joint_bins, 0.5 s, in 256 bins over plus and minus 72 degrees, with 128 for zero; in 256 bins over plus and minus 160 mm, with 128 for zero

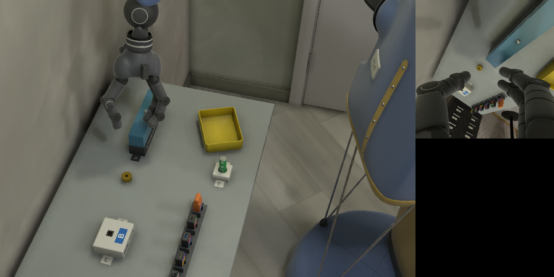R joints 118 37 -110 116 -55 14 -27, 723 -30 931, 12 34 -93, -92 -31 -23, 59, tips 0 -42 176, 15 40 178, -15 40 178. Torso joints 527. Camera 675 1101 2117, -7 -66 -74, -100 9 2

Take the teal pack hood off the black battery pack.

117 158 133 141 141 120 170 100 128 128 128 128 128 128 128 128 128 128
